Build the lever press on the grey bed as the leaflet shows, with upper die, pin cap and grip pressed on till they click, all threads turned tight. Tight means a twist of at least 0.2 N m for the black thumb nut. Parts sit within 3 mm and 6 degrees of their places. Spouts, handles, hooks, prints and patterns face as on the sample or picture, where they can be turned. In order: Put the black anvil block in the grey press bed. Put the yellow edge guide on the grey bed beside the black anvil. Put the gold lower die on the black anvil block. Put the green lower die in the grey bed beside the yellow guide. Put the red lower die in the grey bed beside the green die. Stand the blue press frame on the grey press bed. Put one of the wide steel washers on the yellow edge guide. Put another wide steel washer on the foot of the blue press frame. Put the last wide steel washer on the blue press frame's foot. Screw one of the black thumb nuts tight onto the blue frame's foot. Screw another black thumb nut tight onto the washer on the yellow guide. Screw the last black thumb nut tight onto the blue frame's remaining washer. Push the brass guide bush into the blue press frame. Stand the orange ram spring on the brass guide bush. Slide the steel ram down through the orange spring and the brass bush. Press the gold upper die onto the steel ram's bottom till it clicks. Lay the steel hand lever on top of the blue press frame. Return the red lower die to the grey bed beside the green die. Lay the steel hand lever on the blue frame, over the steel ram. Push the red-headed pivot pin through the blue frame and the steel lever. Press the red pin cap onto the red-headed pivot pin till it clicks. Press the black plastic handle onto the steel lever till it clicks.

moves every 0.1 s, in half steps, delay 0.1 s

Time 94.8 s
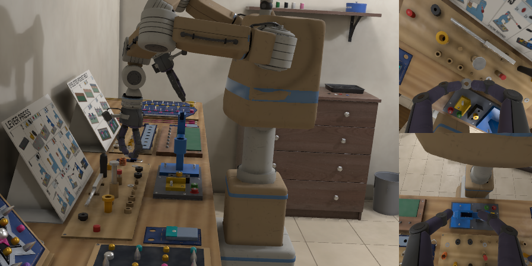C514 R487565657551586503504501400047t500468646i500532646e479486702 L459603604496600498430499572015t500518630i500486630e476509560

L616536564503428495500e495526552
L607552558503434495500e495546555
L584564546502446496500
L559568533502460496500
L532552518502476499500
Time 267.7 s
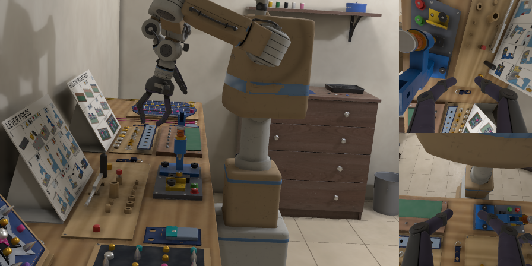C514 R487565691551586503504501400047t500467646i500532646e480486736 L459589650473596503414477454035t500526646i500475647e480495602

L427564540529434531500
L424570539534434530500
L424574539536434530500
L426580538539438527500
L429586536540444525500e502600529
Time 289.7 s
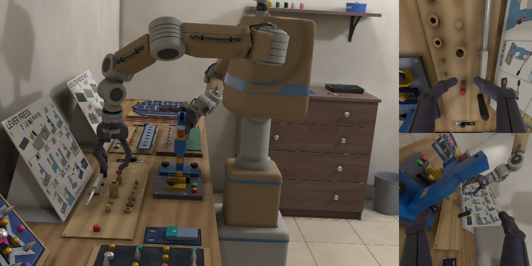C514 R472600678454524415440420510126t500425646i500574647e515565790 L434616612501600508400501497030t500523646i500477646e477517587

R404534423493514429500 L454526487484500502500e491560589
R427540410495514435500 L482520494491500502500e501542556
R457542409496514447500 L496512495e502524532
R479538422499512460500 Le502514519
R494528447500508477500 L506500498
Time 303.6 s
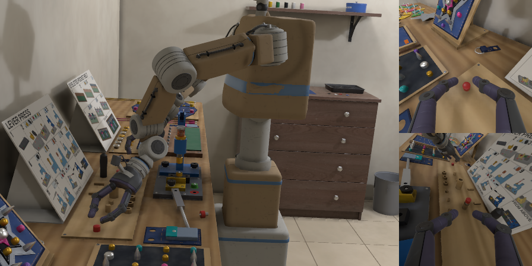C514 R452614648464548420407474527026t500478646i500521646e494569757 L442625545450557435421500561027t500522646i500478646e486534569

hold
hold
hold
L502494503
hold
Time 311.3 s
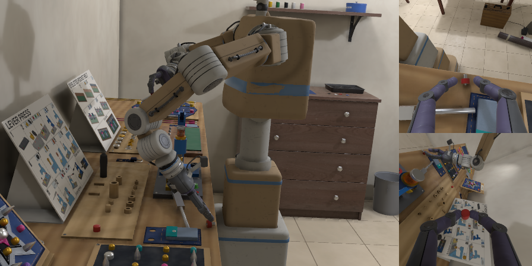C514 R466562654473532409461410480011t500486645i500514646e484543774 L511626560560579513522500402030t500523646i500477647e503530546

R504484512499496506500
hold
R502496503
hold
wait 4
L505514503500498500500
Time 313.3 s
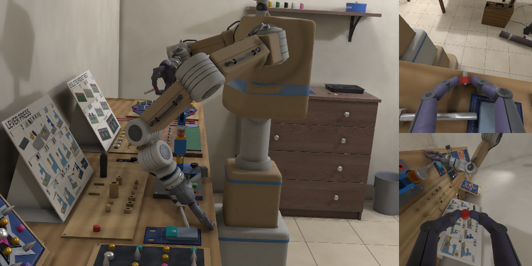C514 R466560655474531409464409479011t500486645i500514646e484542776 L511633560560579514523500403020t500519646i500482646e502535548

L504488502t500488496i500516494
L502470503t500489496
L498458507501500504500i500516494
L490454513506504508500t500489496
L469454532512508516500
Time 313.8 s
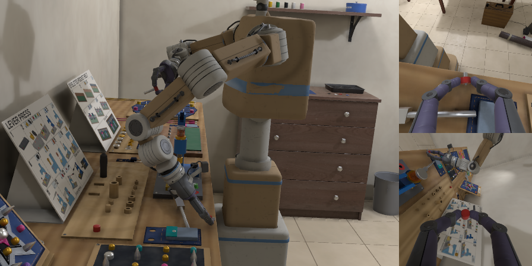C514 R466560655474531409464409479011t500486645i500514646e484542776 L511629561559579514523500403015t500517645i500485645e504532546

L444458555517514525500i500517494
L423464571523520535500t500487495i500518493
L413464581527526545500i500520492e503470495
L410464586528530552500t500485494i500521491e508470494
L410462589526532556500
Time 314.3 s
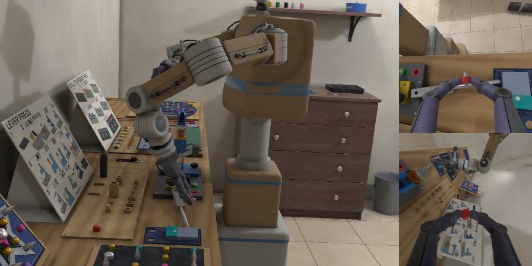C514 R466560655474531409464409479011t500486645i500514646e484542776 L495620574540589521506520402015t500517645i500485646e506524543

L408464587522532557500
L409466585516532556500
L415468580513528549500
L428472570508522539500
L445480553505514526500
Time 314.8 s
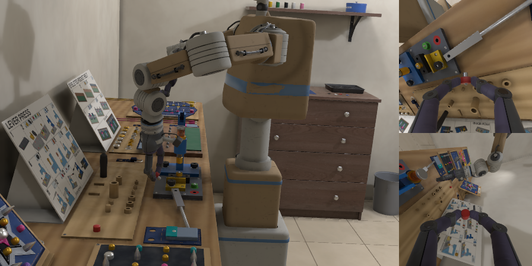C514 R466560655474531409464409479011t500486645i500514646e484542776 L469611597501595531464529411015t500517645i500485646e504520544

L466486534502508516500
L482490519502504509500
L495494509
hold
hold
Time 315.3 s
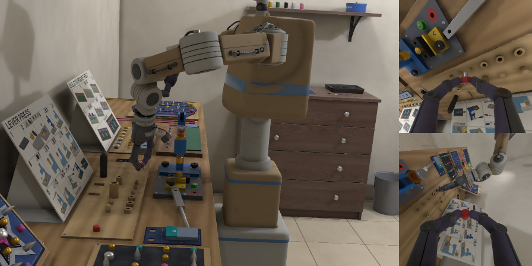C514 R466560655474531409464409479011t500486645i500514646e484542776 L462609604493594533456527414015t500517645i500485646e502520546

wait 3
L503498500
hold
L503498500
hold
hold
B496500500
B486500500
B471500499
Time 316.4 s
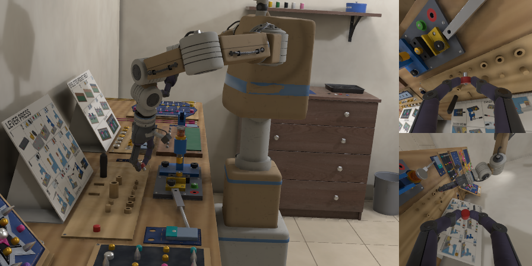C514 R467560655474531409464409479011t500486645i500514646e487542776 L462609604494594533457527414015t500517645i500485646e505520546

B457499499
B445499499
B440499499
B438499498
B442499498
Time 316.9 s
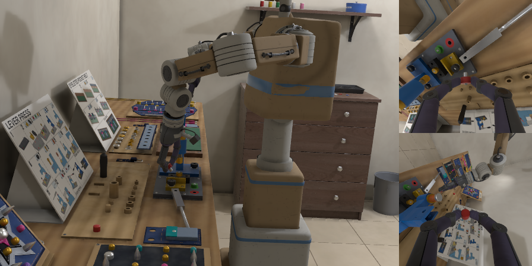C514 R493560657473531409465409479011t500486645i500514646e514542778 L488609605493594533456527414015t500517645i500485646e531520547

B450500499
B462500500
B478500500
hold
hold
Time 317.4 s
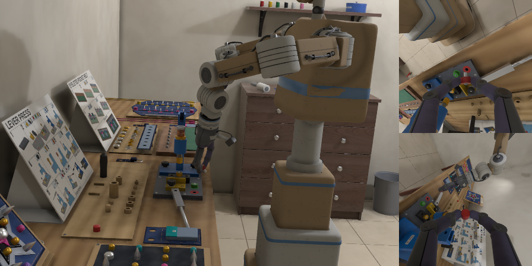C514 R512560658473531409465409479011t500486645i500514646e530542778 L507609606493594533456526414015t500517645i500485646e546521548

hold
hold
hold
hold
hold
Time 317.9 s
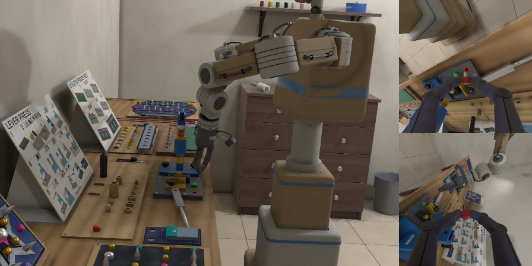C514 R512560658473531409464409479011t500486645i500514646e530542778 L507609606493594533456527414015t500517645i500485646e547520548

hold
hold
hold
L499506506505506509500
L496516511512514519500
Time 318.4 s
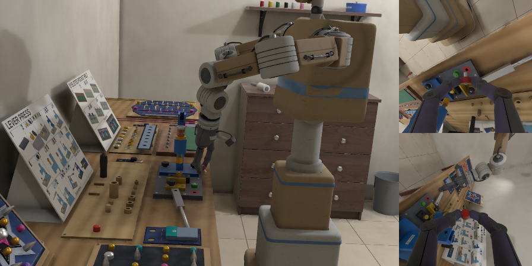C514 R511560658473531409464409479011t500486645i500514646e530542778 L506609606493594533456527414015t500517645i500485646e547521547

L492526519520526532500
L489530521526534546500
L489534521529536556500
L489536519527536560500
L493536513523530558500
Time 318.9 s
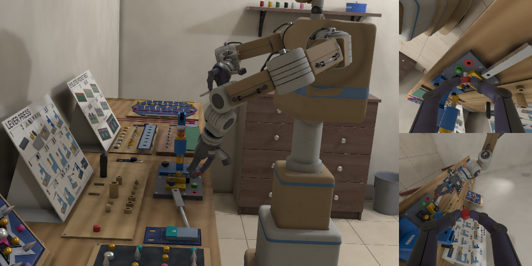C514 R511560658473531409464409479011t500486645i500514646e530542778 L503616611476582552431523432015t500517645i500485646e555529542

L497534505517522550500
L500526503510512535500
L502516503505506522500
L502508503503504513500
hold
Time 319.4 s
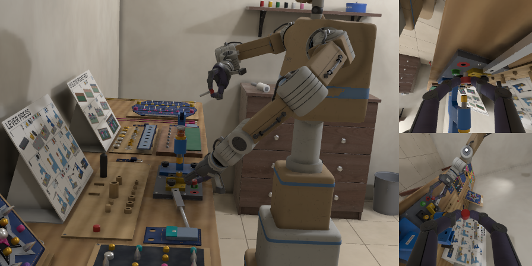C514 R511560658473531409464409479011t500486645i500514646e530542778 L502624613460563567415501448015t500517645i500485646e562539541

hold
L501498502
hold
hold
hold
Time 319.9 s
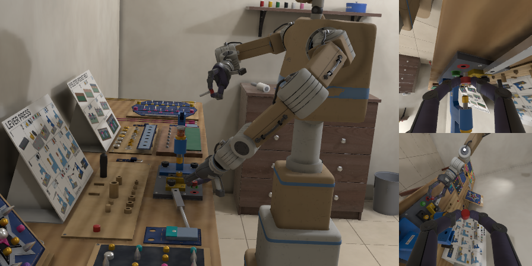C514 R511560658473531409464409479011t500486645i500514646e530542778 L502624613459562567414500448015t500517645i500485646e562540541

hold
L501496502
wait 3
L502496503
hold
hold
L501496502
hold
hold
L502498503497500500500
L504498505494500499500
L504500505494500499500
L505502503494500499500
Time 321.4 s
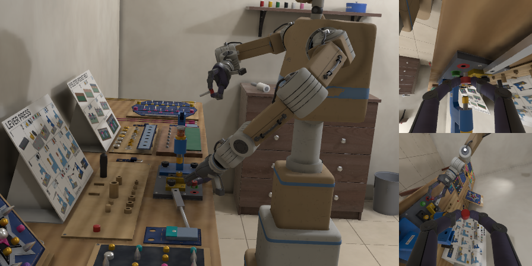C514 R511560658473531409464409479011t500486645i500514646e530542778 L502624613459564566415499448015t500517645i500485646e562539542

L505502503494500499500
L504504505492500499500
L504506505
L502508503
L504510502i500522490
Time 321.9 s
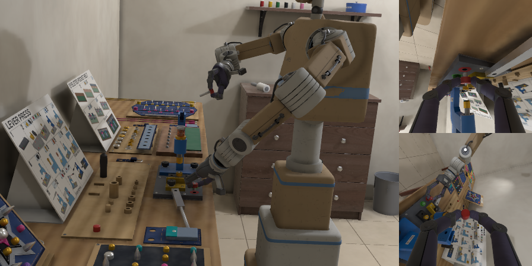C514 R511560658473531409464409479011t500486645i500514646e530542778 L502626614460567563414497448015t500517645i500485646e561540542

L504508502
L504508502
L501508502
L501508502
L501504502
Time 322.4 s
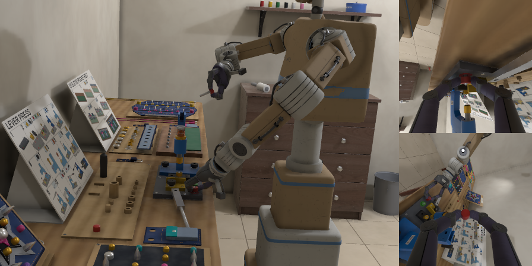C514 R511560658473531409464409479011t500486645i500514646e530542778 L502629614460567563414497448015t500517645i500485645e560542543

L501502502
Le491498505
L501496502
hold
hold
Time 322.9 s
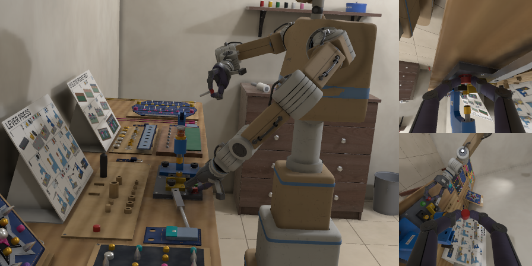C514 R511560658473531409464409479011t500486645i500514646e530542778 L502629614460567563414497448015t500517645i500485645e559541543

hold
hold
hold
Lt500488496i500517493
Lt500496499i500507498
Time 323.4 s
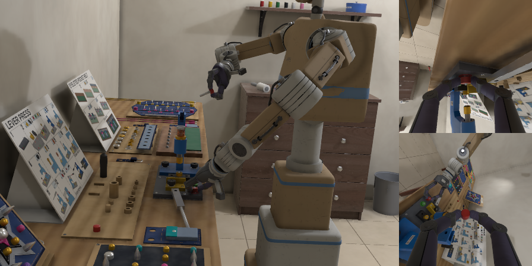C514 R511560658473531409464409479011t500486645i500514646e530542778 L502629614460567563415497448015t500517645i500485645e559541543

Lt500501500i500499500
L503498500t500503500i500497500
Lt500505500i500495500
Lt500507500i500492500
Li500491501
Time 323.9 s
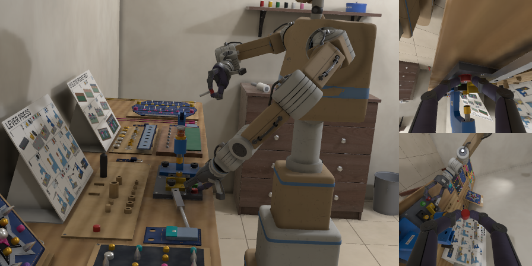C514 R511560658473531409464409479011t500486645i500514646e530542778 L502629614460567563415497448025t500522646i500481645e559541543

Lt500503500i500491501
Li500492501
L502498503i500493501
L502496503i500494501
L502484503i500495502
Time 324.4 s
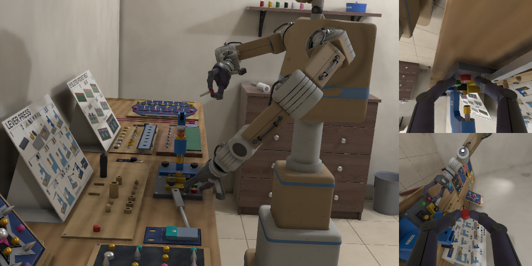C514 R511560658473531409464409479011t500486645i500514646e530542778 L502629614460567563415497448036t500525646i500473646e559541543

L502470499497500500500
L497458487496504498500i500502500
L492452471492510496500i500505499
L481460441487520493500
L473472414481528489500
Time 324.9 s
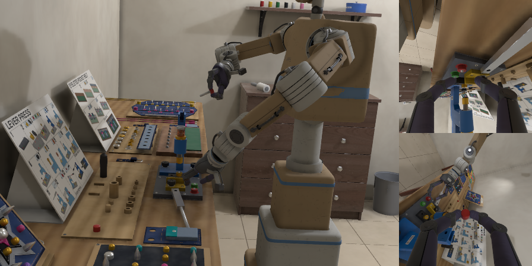C514 R511560658473531409464409479011t500486645i500514646e530542778 L501621607466571561411497454035t500525646i500474647e561534540

L465486400479532486500
L463496402479530486500
L469504422484524490500
L479510445489518493500
L490514467492512496500
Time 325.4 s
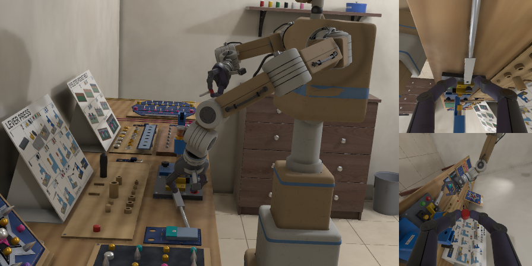C514 R511560658473531409464409479011t500486645i500514646e530542778 L493621585487582556403501476034t500525646i500475646e550529546

L497516487493506498500
L500512497
hold
hold
Rt500519491i500469483
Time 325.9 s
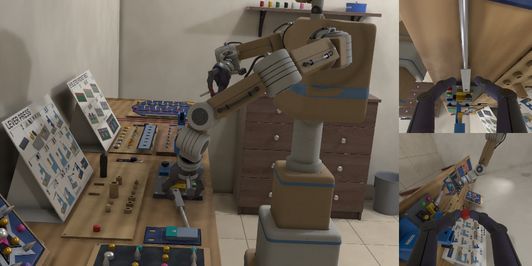C514 R511560658473531409464409479011t500486645i500514646e530542778 L493624583489583554402501478034t500525646i500475646e547530548

hold
L501498502500502500500
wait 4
L502496503
hold
hold
L502514503
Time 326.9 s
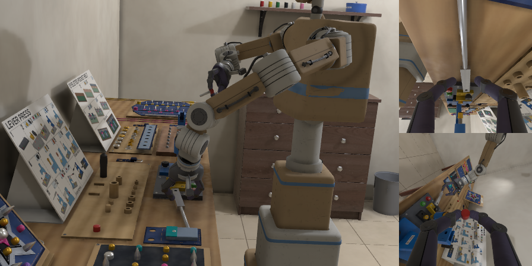C514 R511560658473531409464409479011t500485645i500513646e530542778 L492624583490583554402501479034t500525646i500475646e547530549

L501532502
L503536500
L503524500
L504512502
hold
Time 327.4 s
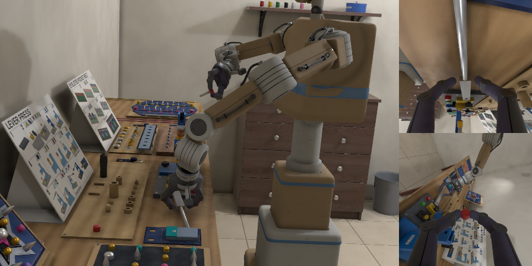C514 R511560658473531409464409479011t500485645i500513646e530542778 L493632583490583555402502479034t500525646i500475646e545535551

hold
hold
Lt500488500i500511500
Li500512500
Lt500489500i500512500
Lt500497498i500505498
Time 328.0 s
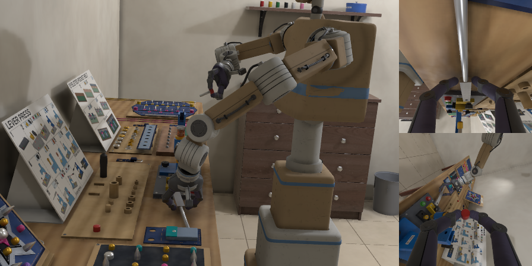C514 R511560658473531409464409479011t500485645i500513646e530542778 L492632583490583554402501479019t500517647i500482647e545535551

Lt500483491i500526486
Lt500470482i500542471
L501490502t500465477i500547464
L501480502t500465477i500547464
L502472503t500464476i500549462
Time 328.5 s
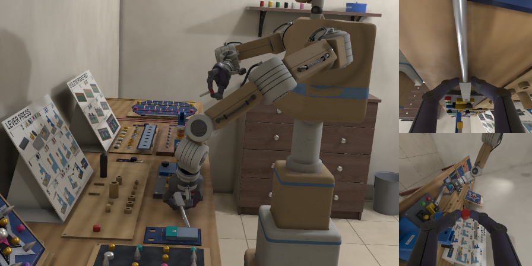C514 R511560658473531409464409479011t500485645i500513646e530542778 L492631583490583554402501479015t500515645i500484645e546534551

L502470503t500464477
L502470503
L501472502
L501478502
L501486502502500499500
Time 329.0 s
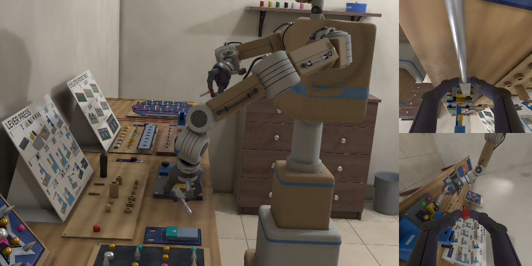C514 R511560658473531409464409479011t500485645i500513646e530542778 L492625583490583554402501479015t500515645i500484645e547530549

hold
hold
hold
L496476501503504510500
L484456500509506521500
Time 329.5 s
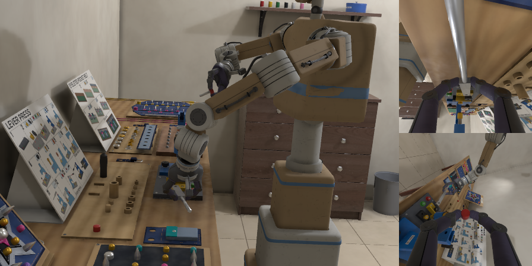C514 R511560658473531409464409479011t500485645i500513646e530542778 L492624583489583555402500480015t500515645i500484645e547530548

L474438500517510535500
L470432504523512545500
L471434508524510553500
L472436509523506555500
L474440513521504555500
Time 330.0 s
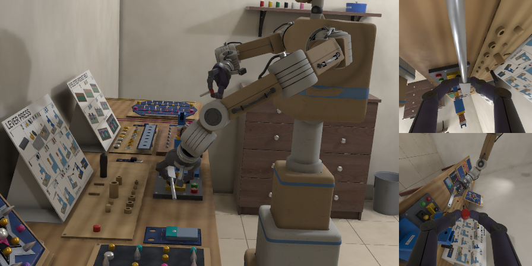C514 R511560658473531409464409479011t500485645i500513646e530542778 L484610584468566568406469485015t500515645i500484645e555529542

L475442517517502558500
L477442523514498560500
L480442526509494559500
L484444531503492559500
L486444537499492560500
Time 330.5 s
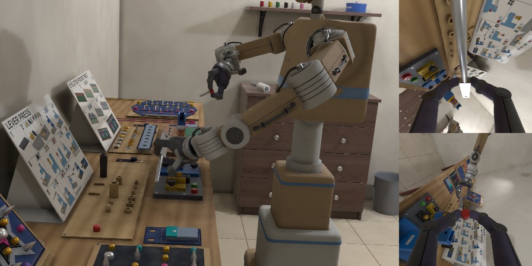C514 R511560658473531409464409479011t500485645i500513646e530542778 L476594590440532573436426480015t500515645i500484645e567535538

L493448543492490557500
L503448549488488556500
L519454554482486555500e504514502
L536460558478486553500
L554470562476488547500
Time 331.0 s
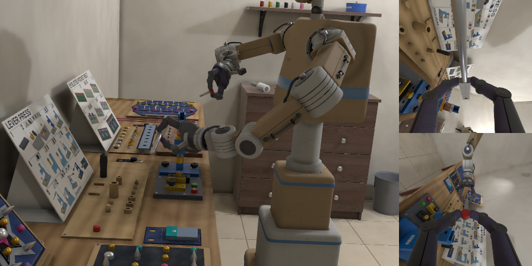C514 R511560658473531409464409479011t500485645i500513646e530542778 L478582602423508563480403488015t500515645i500484645e570539538

L565480563477492539500
L558492567483496524500
L542500569492500509500
L522504557497500502500
L508502539
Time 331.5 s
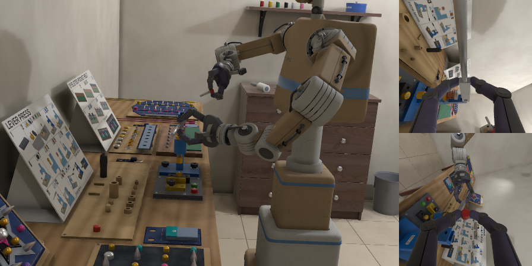C514 R511560658473531409464409479011t500485645i500513646e530542778 L489581617419502559498400501015t500515645i500483645e570545540

L503500520
L503496510
hold
hold
L501496502
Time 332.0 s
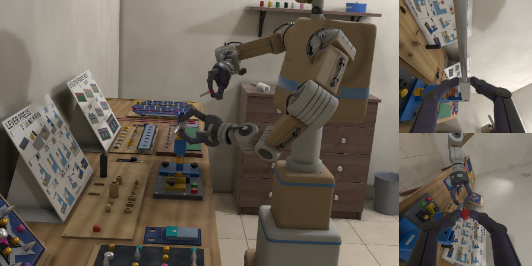C514 R511560658473531409464409479011t500485645i500513646e530542778 L489581620419502559498400501015t500515645i500483645e568546541

hold
hold
hold
hold
hold
L502498506501496502500
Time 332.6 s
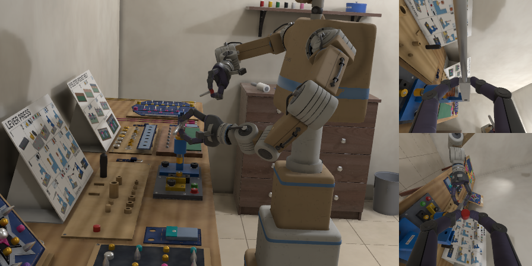C514 R511560658473531409464409479011t500485645i500513646e530542778 L489581620419502559498400501015t500515645i500483645e568546541

L503498510501492502500
L504500512501488502500
L504500512503488500500
L505500509502488499500
L503498508500492500500
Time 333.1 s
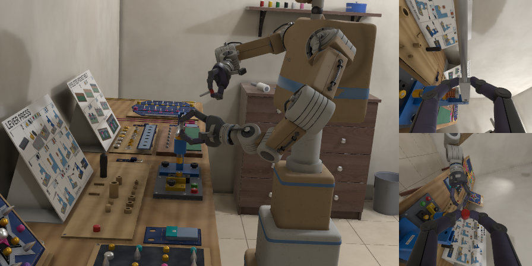C514 R511560658473531409464409479011t500485645i500513646e530542778 L489582621415501553499400499015t500515645i500483645e567551544

L504496505501494502500
L504496505
hold
hold
hold
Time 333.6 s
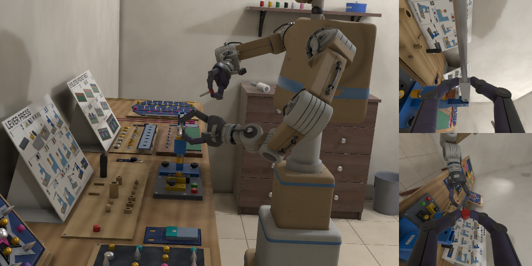C514 R511560658473531409464409479011t500485645i500513646e530542778 L490582622413500549499400499015t500515645i500483645e567553545

L501498504
L502498509499500498500
L501496512
L501496514
L501498514
L503498513t500465478i500550461
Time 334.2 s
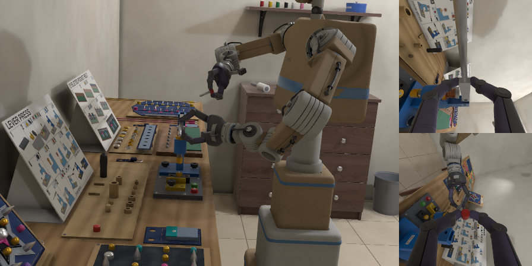C514 R511560658473531409464409479011t500485645i500513646e530542778 L489583624413501549498400500015t500515645i500483645e566554546

L503498513
L503498513
L503498513
L503498513
L503498513e487504510
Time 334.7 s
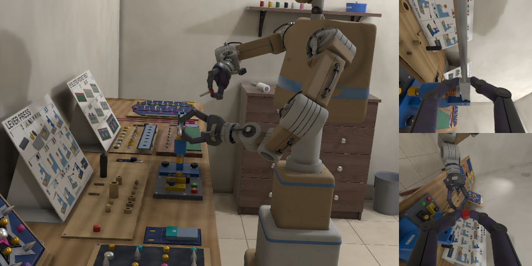C514 R511560658473531409464409479011t500485645i500513646e530542778 L489583627413501549498400500015t500515645i500484645e565556548

L503498513
L501496514
L501498514
L501498512
L503498510
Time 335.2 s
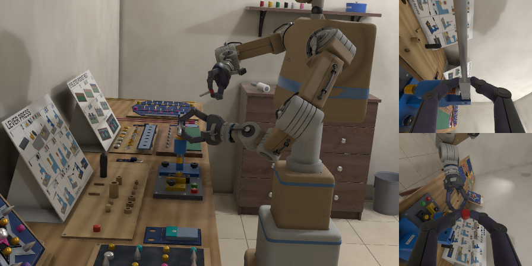C514 R511560658473531409464409479011t500485645i500513646e530542778 L489584630413501549498400500015t500515645i500484645e563558550

L503496508
hold
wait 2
L502496503t500479490i500532483
Lt500498499i500504499
Lt500502500i500499500
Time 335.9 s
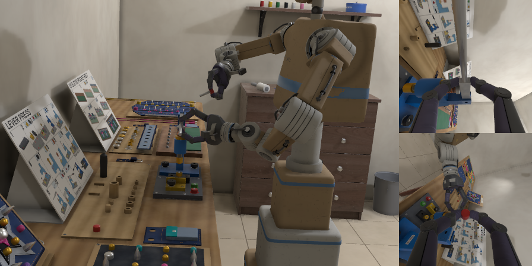C514 R511560658473531409464409479011t500485645i500513646e530542778 L489584631413501549498400500016t500515645i500483646e563558551

Lt500504500i500497500
Lt500509500i500493500
Lt500510501i500492500
Li500493500
Li500497501
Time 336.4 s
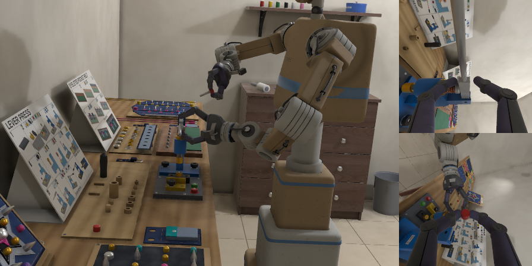C514 R511560658473531409464409479011t500485645i500513646e530542778 L489583631413501549498400499036t500526646i500474646e563558551

hold
L503498500
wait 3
L519498498
L536498497
L549496494
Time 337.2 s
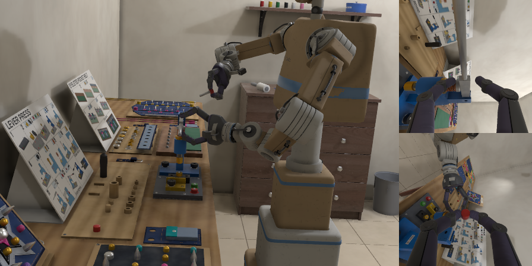C514 R511560658473531409464409479011t500485645i500513646e530542778 L491584631413501549498400499037t500527646i500473647e564558550

L555498495
L559508491496496498500
L559520484493492495500
L547540466489486489500
L529558444482480484500
